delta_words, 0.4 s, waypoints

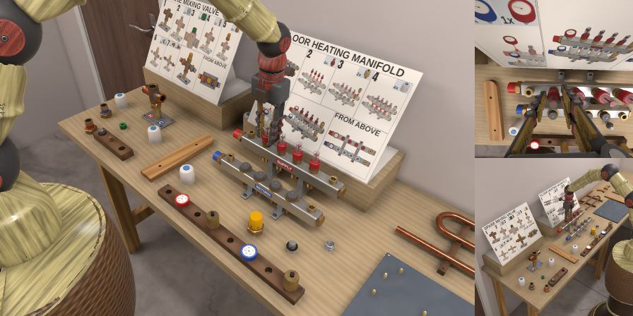R 85 610 822, 0 100 0, 77 0 -63, 33. Base. Camera 760, 0 65 76, 100 0 0

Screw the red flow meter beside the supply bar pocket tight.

R left 1 away 1 ccw 25 B500500500
